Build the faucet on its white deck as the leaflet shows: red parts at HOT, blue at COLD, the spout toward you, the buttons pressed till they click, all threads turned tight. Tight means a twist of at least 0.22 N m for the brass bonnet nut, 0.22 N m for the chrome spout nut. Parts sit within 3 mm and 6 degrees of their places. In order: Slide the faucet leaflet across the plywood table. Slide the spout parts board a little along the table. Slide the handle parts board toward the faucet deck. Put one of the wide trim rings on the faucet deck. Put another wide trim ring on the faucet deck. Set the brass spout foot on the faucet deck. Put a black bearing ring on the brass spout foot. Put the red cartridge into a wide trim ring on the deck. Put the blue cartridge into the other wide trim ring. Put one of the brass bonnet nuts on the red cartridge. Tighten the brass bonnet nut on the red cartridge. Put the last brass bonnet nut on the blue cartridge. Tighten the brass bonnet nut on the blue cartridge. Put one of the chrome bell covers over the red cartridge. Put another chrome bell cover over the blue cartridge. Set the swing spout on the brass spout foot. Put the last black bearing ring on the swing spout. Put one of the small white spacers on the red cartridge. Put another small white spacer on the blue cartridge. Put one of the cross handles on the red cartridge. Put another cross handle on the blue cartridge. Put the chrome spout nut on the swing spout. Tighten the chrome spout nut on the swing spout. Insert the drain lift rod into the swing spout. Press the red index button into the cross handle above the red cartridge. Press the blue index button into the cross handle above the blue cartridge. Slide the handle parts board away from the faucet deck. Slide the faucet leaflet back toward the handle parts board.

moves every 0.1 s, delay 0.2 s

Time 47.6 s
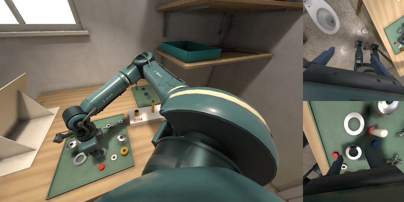C538 R443615308500600500449500586066e496536355 L408540204500600500549500587110e432497134 E439538

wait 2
R500507501
R500514501
R500515500
R500511500
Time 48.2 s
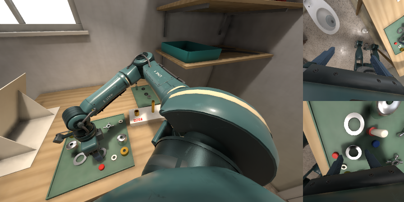C538 R443616308499600501449499586066e496537355 L408540204500600500549500587110e432497134 E439538

hold
hold
R500500500
hold
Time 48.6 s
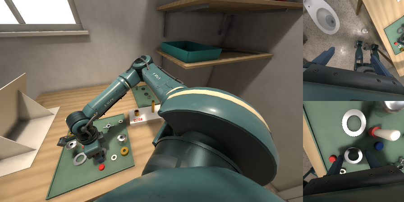C538 R443621308499600501449499586066e495539355 L408540204500600500549500587110e432497134 E439538

R500500500500500500460
R500500500500500500460
R500500500500500500460
R500500500500500500460
R500500500500500500490
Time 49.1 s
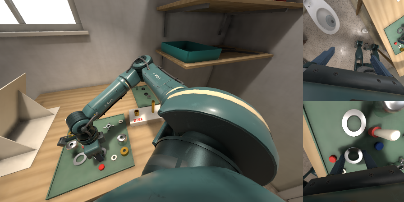C538 R443621308499600501449499586053e495539355 L408540204500600500549500587110e432497134 E439538

R500500500500500500490
R500500500500500500490
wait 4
R503486505
R508473512
R515472524
R522477534
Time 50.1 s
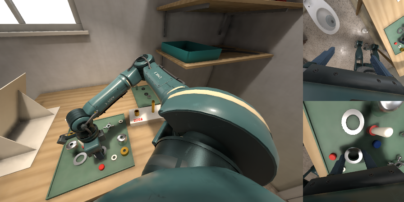C538 R444617309499600501449499586053e497538355 L408540204500600500549500587110e432497134 E439538

R526482540
R527486543
R527489543e549500503
R527491543e548502500
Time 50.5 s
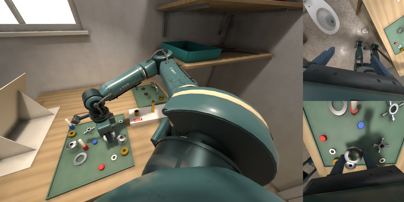C538 R454608324499600500449499586053e515535360 L408540204500600500549500587110e432497134 E439538

R527491543e544505497
R527492544
R527492544
R526493542
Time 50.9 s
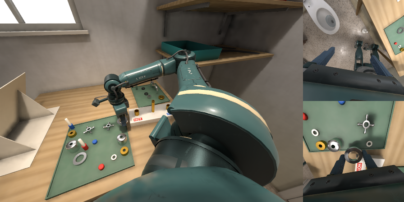C538 R465603343499600500449499586053e536535360 L408540204500600500549500587110e432497134 E439538

R522499536
R517506528
R510506516
hold
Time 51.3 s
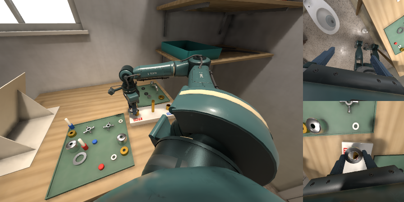C538 R476601360499600500449500586053e550540357 L408539204500600500549500587110e432497134 E439538

hold
hold
hold
hold
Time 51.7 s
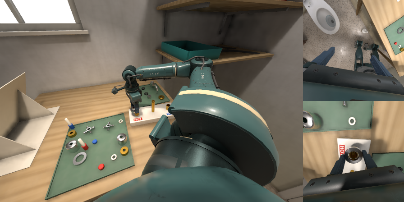C538 R478602363499600500449499586053e553541356 L408539204500600500549500587110e432497134 E439538

hold
R503502501
R507505502
R506506502
R502505501
R500505500
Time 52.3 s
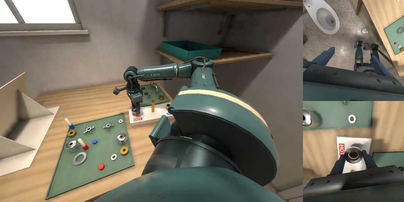C538 R479604363499600500450499586053e554542356 L408539204500600500549500587110e432497134 E439538

R499506500
hold
hold
hold
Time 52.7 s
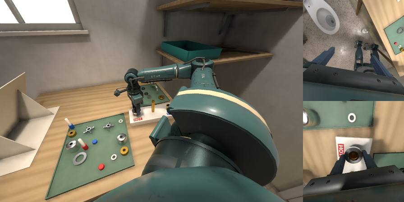C538 R479606363499600500449499586053e554542356 L408539204500600500549500587110e432497134 E439538

R500508500
R500516500
R500516500
R500511500
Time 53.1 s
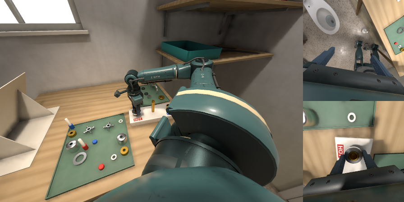C538 R479609363500600500449499586053e554542356 L408540204500600500549500587110e432497134 E439538

R500506500
hold
R500501500
hold
R500501500500500500510
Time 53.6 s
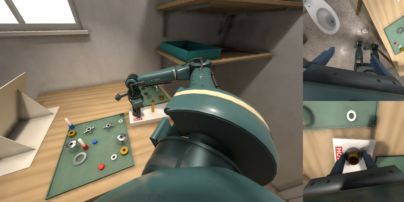C538 R479613364500600500449499586053e553542356 L408540204500600500549500587110e432497134 E439538

hold
R499497499
R496485496500498501500
R491475490500495501503
R481477479499490501500
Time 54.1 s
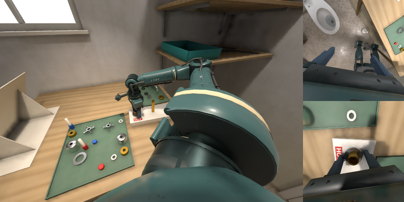C538 R479612363500600500449500586063e553542356 L408540204500600500549500587110e432497134 E439538

R472485468499485501500e474486507
R467491464499482502500
R466493464498482502500
R467496464497482501500
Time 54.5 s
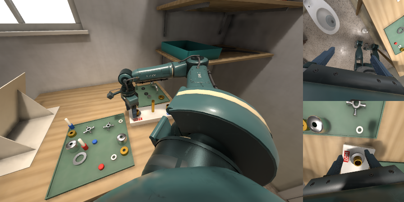C538 R471604355498600499438499578066e547539358 L408539204500600500549500587110e432497134 E439538

R467496464498482501500
R467496463498483502500
R467496463498483502500
R468496464498483501500
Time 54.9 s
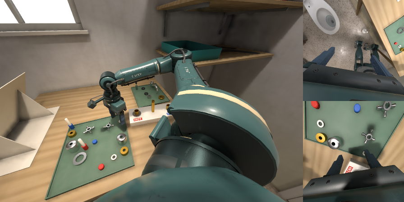C538 R457601339497600496419500558066e530534360 L408540204500600500549500587110e432497134 E439538

R467495464497482501500e457491493
R467496463497482501500
R467496464498483501500
R468497464498483501500
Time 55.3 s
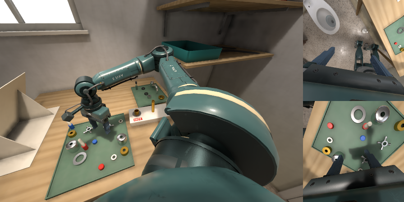C538 R442599323497600492406500535066e511531359 L408540204500600500549500587110e432497134 E439538

R469501465497483501500
R475516472498486501500
R482531480499490500500e474514488
R491537490499495500500e483516492
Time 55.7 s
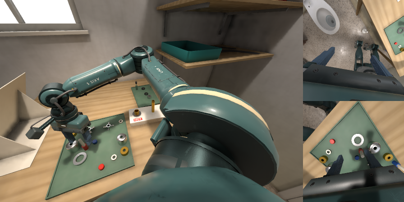C538 R428598307499599488400500509066e492531352 L408540204500600500549500587110e432497134 E439538

R496534496e491515496
R500521500500500501500
hold
R501500500500500500500
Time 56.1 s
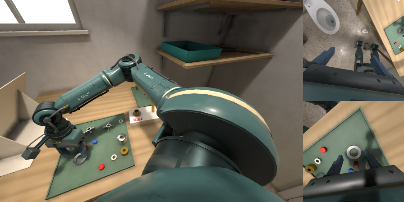C538 R423613301500599487400500499066e483537348 L408540204500600500549500587110e432497134 E439538

hold
hold
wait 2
R500507500
R499514500
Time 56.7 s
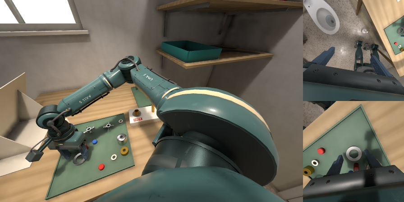C538 R423614301499599487400499499066e483538348 L408540204500600500549500587110e432497134 E439538

R499515500
R500510501
R501505500
hold
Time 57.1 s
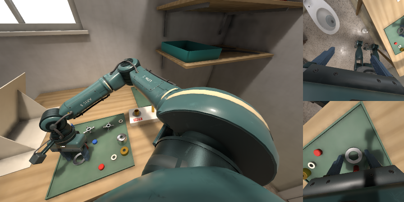C538 R423619301500599487400499499066e483540348 L408540204500600500549500587110e432497134 E439538

R499500500
hold
R500500500500500500460
R500500500500500500460
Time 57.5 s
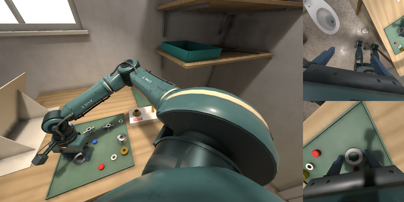C538 R423620301499599487400499499066e482541348 L408540204500600500549500587110e432497134 E439538

R500500500500500500460
R500500500500500500460
R500500500500500500490
R500500500500500500490
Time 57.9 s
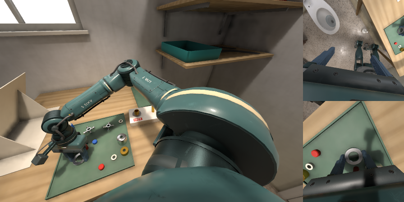C538 R423620301500599487400499499051e482541348 L408540204500600500549500587110e432497134 E439538

R500500500500500500490
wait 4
R501484500
R502467501
R505456504500502500500
R510454507500504500500
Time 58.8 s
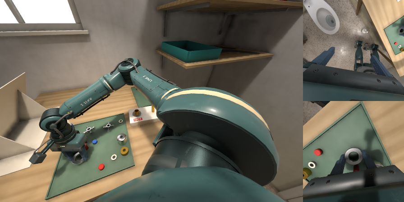C538 R423615301499599487400499499050e483540348 L408540204500600500549500587110e432497134 E439538

R519458514500508500500
R529466520500511500500e537483515
R537479526500514500500e547488517
R540490529500516499500e551496516
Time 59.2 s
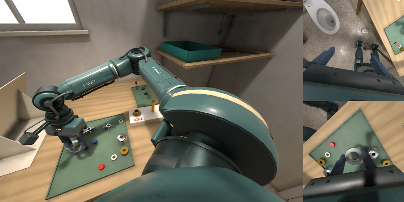C538 R430597306498599487400499508050e491531352 L408540204500600500549500587110e432497134 E439538

R541496530500516499500e554503514
R542497530500516499500e556506510
R542497530500516500500
R542496530500516500500
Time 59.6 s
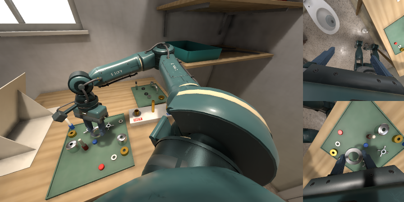C538 R447592318494599488405499531050e513529359 L408540204500600500549500587110e432497134 E439538

R542496531500516499500
R542497531500517499500
R542497530500517499500
R542496530500516500500
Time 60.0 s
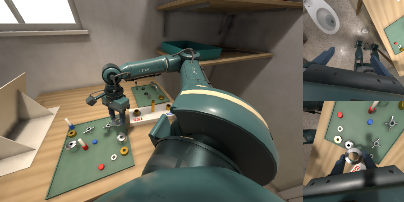C538 R466591332492599489416499554050e539535359 L408540204500600500549500587110e432497134 E439538

R542496531500516500500
R542496531500516499500
R542496531501516499500
R542496532501516499500e531523475
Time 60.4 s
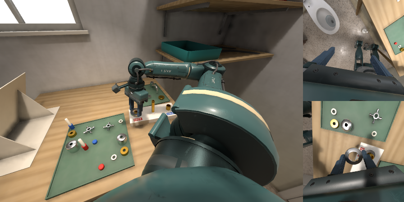C538 R484589345488599490432499573050e563544352 L408540204500600500549500587110e432497134 E439538

R542497532500516499500
R541499531500516500500
R542503531500516499500
R541508531500516499500e520503478
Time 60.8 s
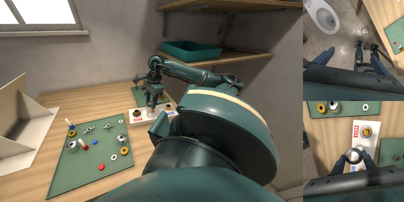C538 R503588358487599493451499587050e577554341 L408540204500600500549500587110e432497134 E439538

R539517529500515499500e518502479
R535525526501514499500e514505481
R526528520501511500500
R518526513501507500500
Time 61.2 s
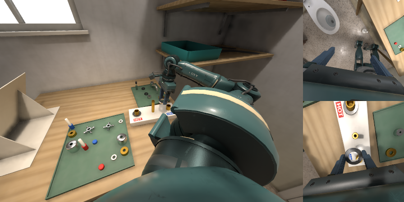C538 R520594371486599496473500596050e586557331 L408540204500600500549500587110e432497134 E439538

R509516506
R503506502
R500500501500500500500
hold
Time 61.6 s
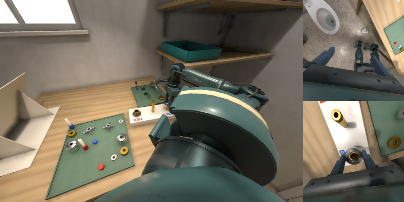C538 R527603375486599498482499598050e589558326 L408540204500600500549500587110e432497134 E439538

hold
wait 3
R503503499
R506506499
R504506499
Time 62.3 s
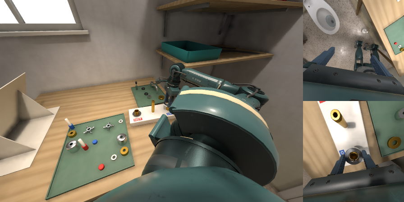C538 R527603376486599498482499598050e589558326 L408540204500600500549500587110e432497134 E439538

R501505500
R500505500
R500505500
R500503500
